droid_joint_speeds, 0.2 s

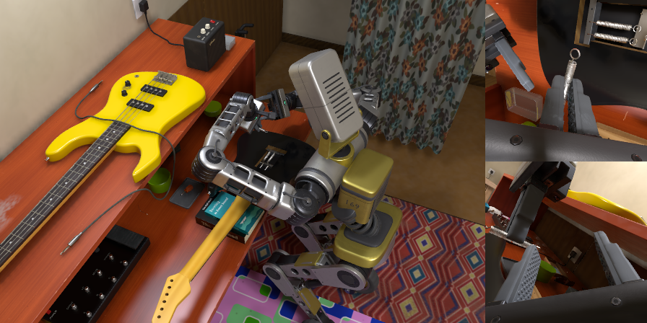R joints 21 68 -31 121 3 33 23, 407 -134 215, 31 91 29, 57 -42 70, 60. L joints 117 21 -96 103 120 -62 78, 375 -64 195, 1 -45 -89, 2 89 -45, 7. Torso joints 220. Base. Camera -303 1009 1368, 39 -56 -73, -84 -55 -3

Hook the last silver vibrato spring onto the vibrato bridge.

[-0.19, 0.22, 0.21, -0.22, 0.18, 0.39, -0.03, 0.46, -0.21, -0.38, 0.09, -0.31, 0.21, -0.65, -1.30, 1.00, 0.001, 0.000, 0.000, 0.00]
